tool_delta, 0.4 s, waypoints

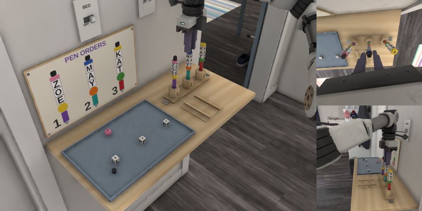R 104 497 889, 0 100 0, 58 0 81, 21. Camera 670, 0 65 76, 100 1 0

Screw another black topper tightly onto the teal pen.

R500500500500500488488
